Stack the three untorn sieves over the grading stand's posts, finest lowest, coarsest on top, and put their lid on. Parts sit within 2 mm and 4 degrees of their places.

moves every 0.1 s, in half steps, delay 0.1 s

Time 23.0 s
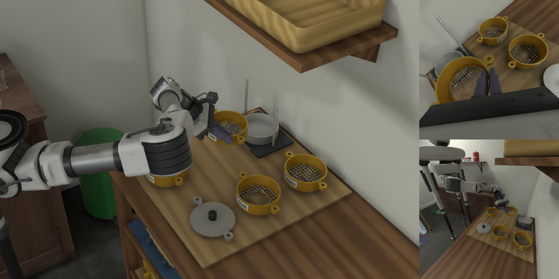C541 R516759547574567495494499400006e476693463

R567432560
R570440557502496499500
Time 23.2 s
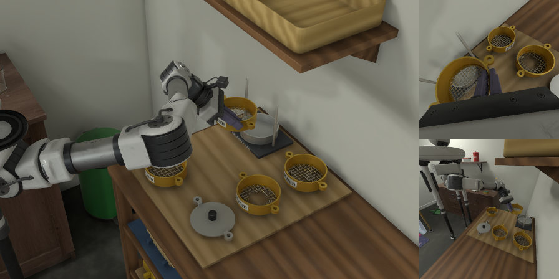C541 R523751553574567496495499400006e476691467

R566452553
R559464543
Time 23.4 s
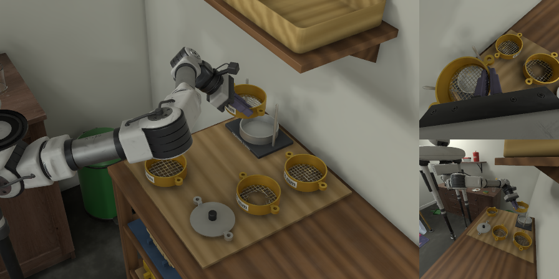C541 R530745559574567497496500400006e476690472

R540480529
R525490516
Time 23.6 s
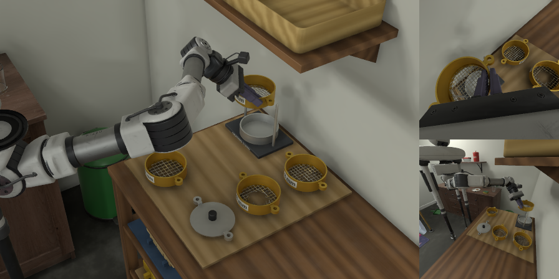C541 R537741564574567497497500400006e476690477

R512498509
R506500505
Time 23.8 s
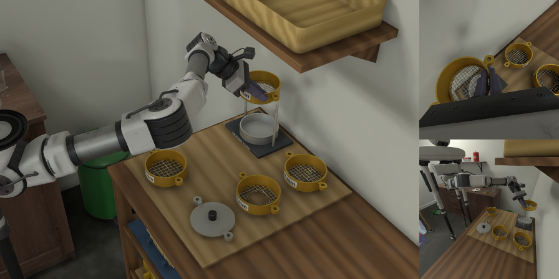C541 R540740566574567497497500400006e476690479

R501500502501500502500
hold
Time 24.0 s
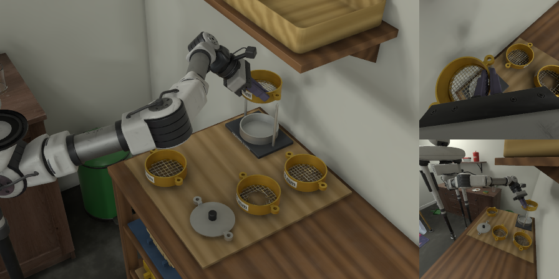C541 R540740566575567498497500400006e476691480

hold
hold
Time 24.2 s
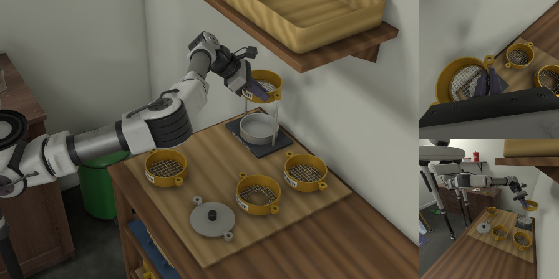C541 R540740566574567498497500400006e476691480

R503508498
R505518496500500497500
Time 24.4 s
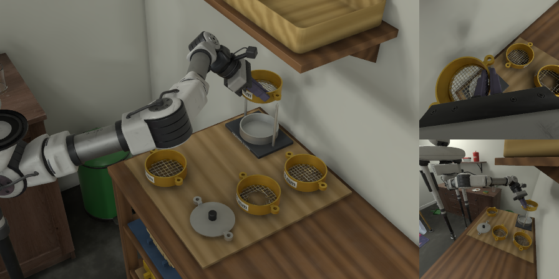C541 R540740566574567498497500400006e476691480

R505524496
R500526500
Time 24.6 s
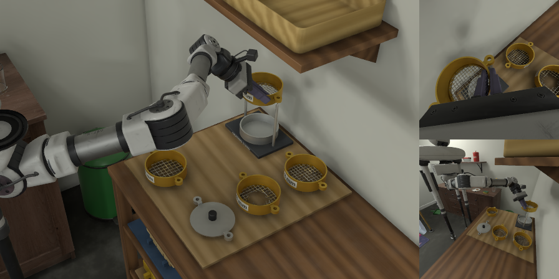C541 R541743566575567498497500400006e476692480

R500536500
R498548501
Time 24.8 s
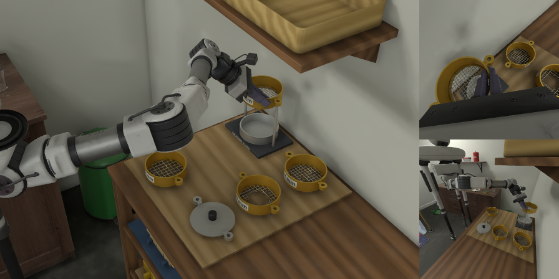C541 R541745566575566498497500400006e476693480

R500564500e505526504
R500572500e506532508
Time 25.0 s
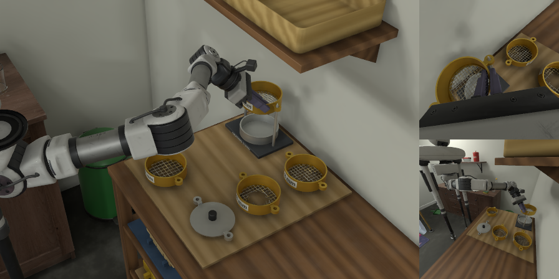C541 R541751566575566498497500400006e477695480

R500576500e506534511
R500570500e506536511
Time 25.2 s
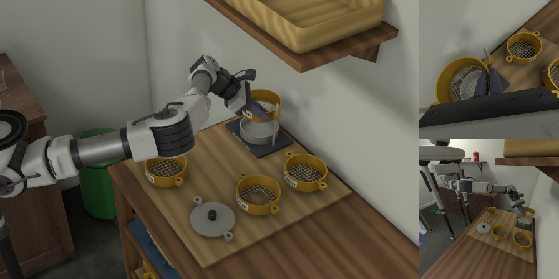C541 R541759566575566498497500400006e478698481

R502556499
R500538500
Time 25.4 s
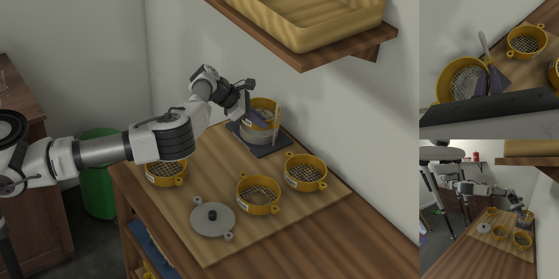C541 R541766566575566497497500400006e478702482

R500524500
R500516500
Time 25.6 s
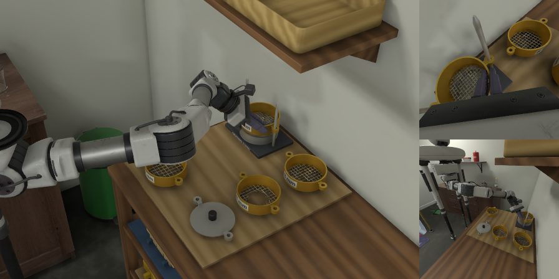C541 R541770566575566498497500400006e478705482

R500508500501502502500
hold
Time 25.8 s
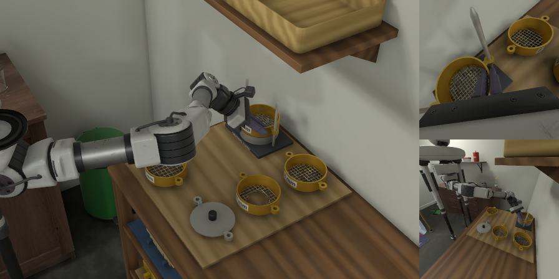C541 R541771566575567498497500400006e478706482

hold
hold
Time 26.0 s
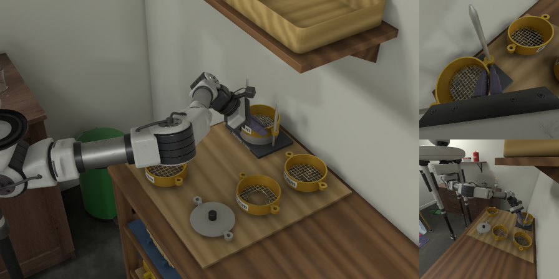C541 R541771566574567497497500400006e478706483

R502500499500500500522
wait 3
R500500500
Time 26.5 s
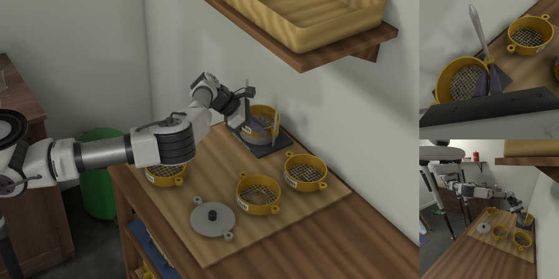C541 R541771566574567497497500400010e478706483

hold
hold
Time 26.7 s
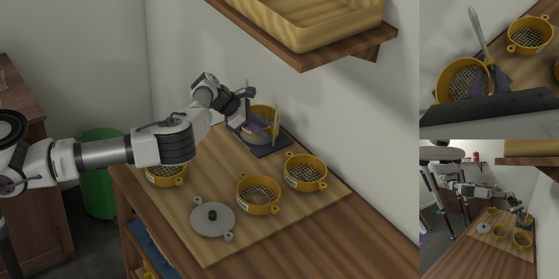C541 R541771565574567497497500400028e478706483

hold
R497472492
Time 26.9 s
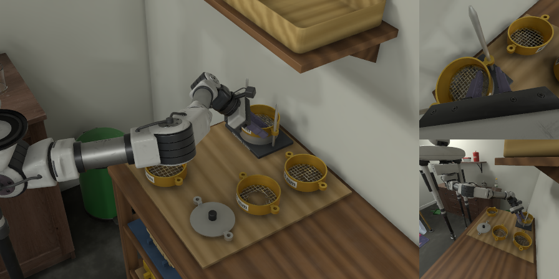C541 R541771566574567497497500400028e478706483

R497444480
R502434450
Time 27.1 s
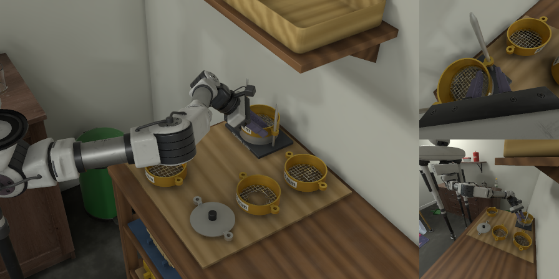C541 R541768565574567497497500400028e478705482

R512448420499502498500
R534470403
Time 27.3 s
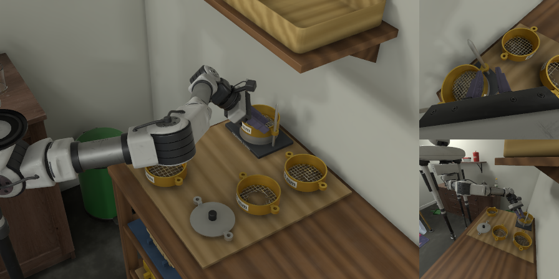C541 R541761559574567497497500400028e478701477

R555492402499502498500
R568508405500502500500e494500436
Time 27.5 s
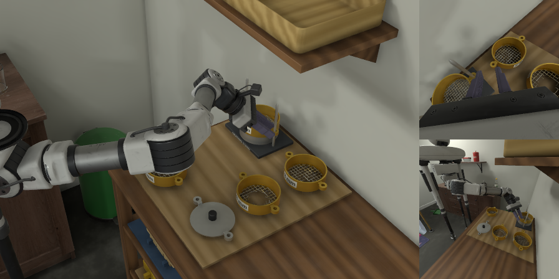C541 R545759549575566497496500400028e478698468

R573518408500504500500e493506445
R573526411e494512454
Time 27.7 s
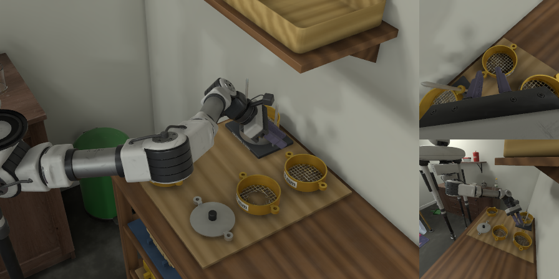C541 R552760539575566496495500400028e477698461

R568532415499502498500
R558536425499502498500
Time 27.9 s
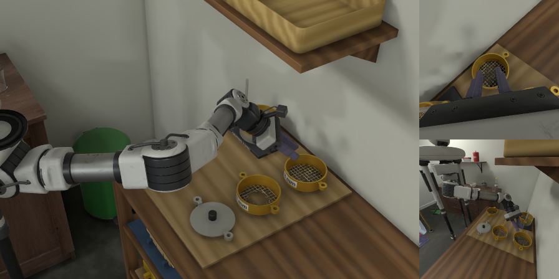C541 R560763530575566495494499400028e477699456

R545538440
R529530462
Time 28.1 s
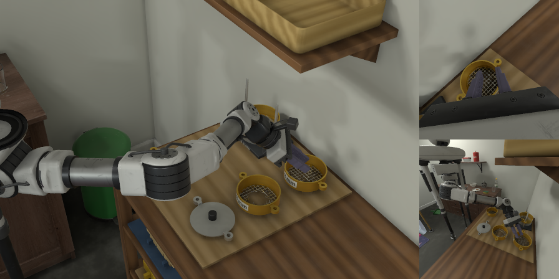C541 R566767522575566494493499400028e476701453

R515522481
R505512494
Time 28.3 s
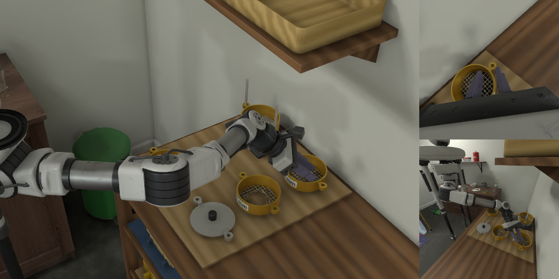C541 R568770519575566494493499400028e476704451

R502506496
hold
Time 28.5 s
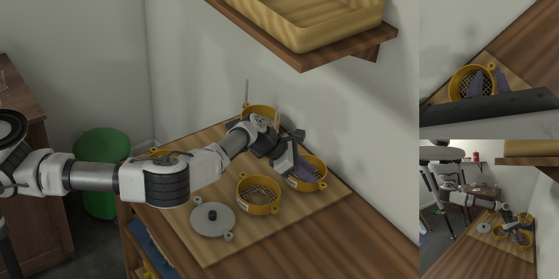C541 R569771518575566494493499400028e476705451

hold
hold
R500522500
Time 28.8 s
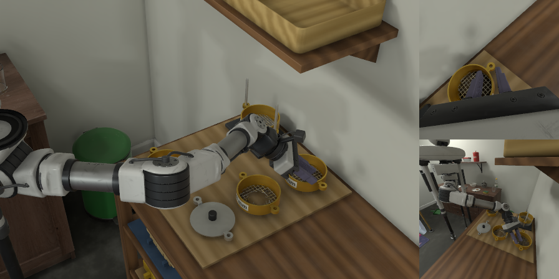C541 R569771518575566494493499400028e476705450

R499544498502500499472
R499548498
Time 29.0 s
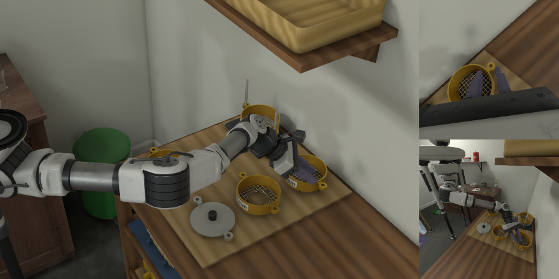C541 R569772518575566494493499400028e476706451

R500534500
R498518501
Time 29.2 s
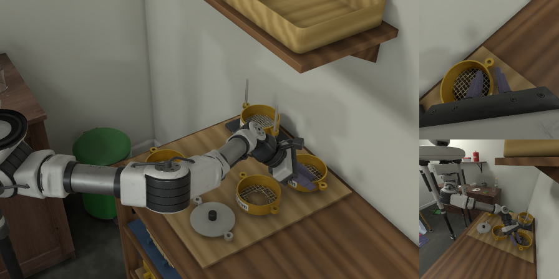C541 R569778518575566495493500400021e477709450

hold
hold
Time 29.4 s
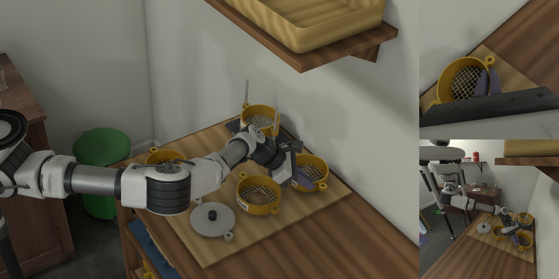C541 R568779518576565495493500400006e477710451

hold
hold
R486482505
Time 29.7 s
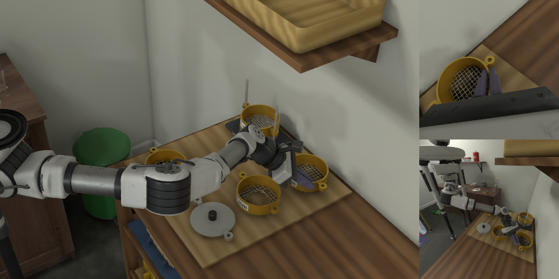C541 R568779518576565495493500400005e477710451

R470456510e494462489
R446432519e491446485
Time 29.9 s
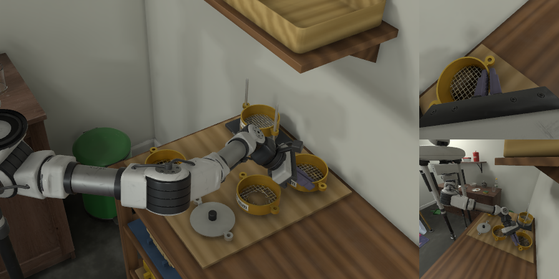C541 R567779518575566494493499400005e477709450

R426428525500500500500e489444486
R414434536500498500500e489450489
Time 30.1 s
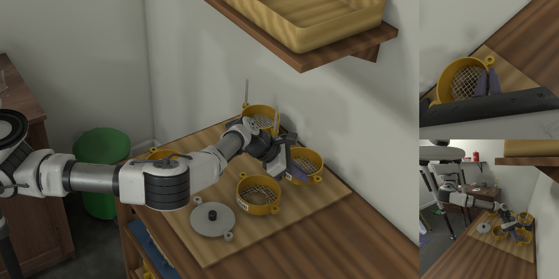C541 R563772520575565495493500400005e476704449

R413440542e492454499
R414444549500498500500e493458508
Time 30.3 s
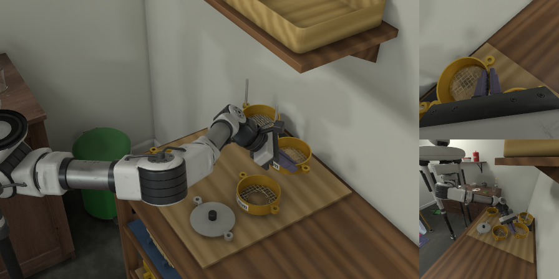C541 R554765523575565495494499400005e475699448

R416446555500496500500e497462522
R421446564
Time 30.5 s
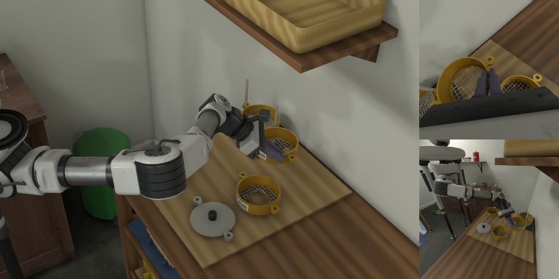C541 R545759528576565496495499400005e474694448

R430446572500496500500
R447446584
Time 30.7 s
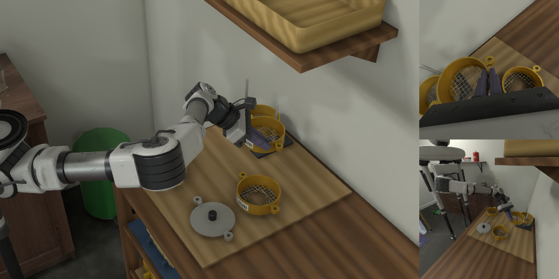C541 R537754534576565496496499400005e474691451

R467446591
R498450595503498500500
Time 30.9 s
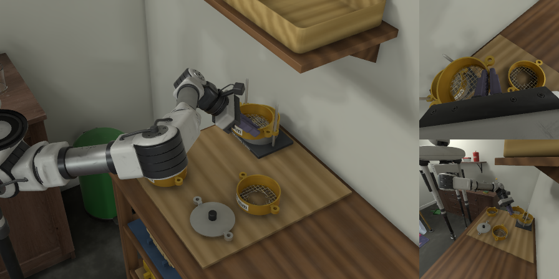C541 R531748542576565497497499400005e474688457

R525456592503496500500
R543468575
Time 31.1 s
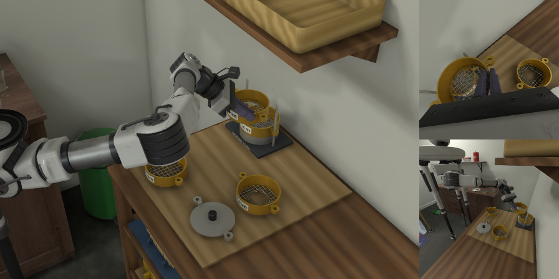C541 R530743552575566497497499400005e475687466

R547482554
R539492533502498499500
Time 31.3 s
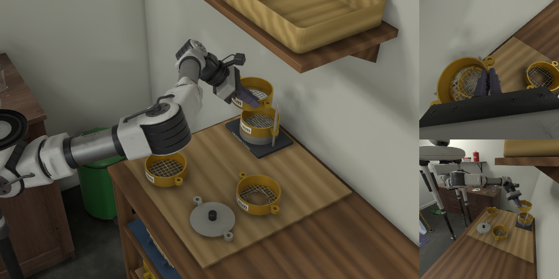C541 R534740561575566498498499400005e475688473

R526498518
R513498507
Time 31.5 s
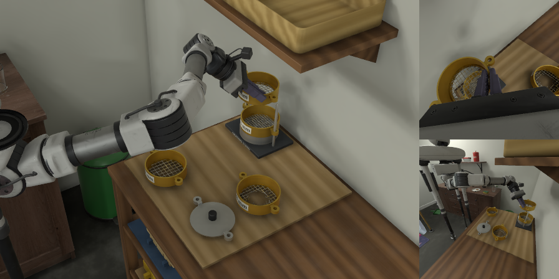C541 R538739565575566499499499400005e476689477

R507500502
hold
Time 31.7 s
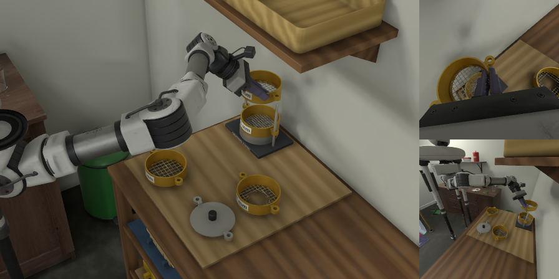C541 R540739565576566499499500400005e476689478

hold
hold
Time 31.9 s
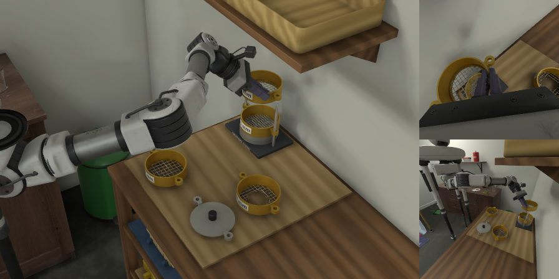C541 R540739566576565499499500400005e476690479

R502508499
R503518500500502500500
R503526500
